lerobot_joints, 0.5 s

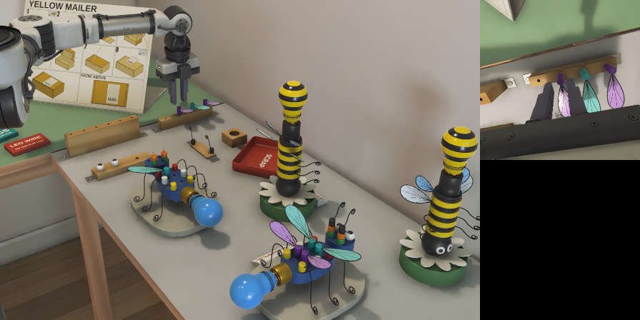R joints -65 88 92 76 -85 -88 82, 784 289 841, 0 7 -100, 100 -6 0, 22. Torso joints 616. Base. Camera 31 -946 1493, 53 68 -51, 79 -62 0
{"j1.pos": -65.0, "j2.pos": 87.9, "j3.pos": 92.3, "j4.pos": 76.4, "j5.pos": -84.7, "j6.pos": -87.9, "j7.pos": 81.6, "grip.pos": 20, "t1.pos": 616.1, "forward.pos": 0.0, "left.pos": 0.0, "turn_left.pos": 0.0}

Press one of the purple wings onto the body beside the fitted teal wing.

{"j1.pos": -64.9, "j2.pos": 87.4, "j3.pos": 92.6, "j4.pos": 76.5, "j5.pos": -83.9, "j6.pos": -87.3, "j7.pos": 81.0, "grip.pos": 20, "t1.pos": 616.0, "forward.pos": -0.1, "left.pos": -0.1, "turn_left.pos": 0.0}
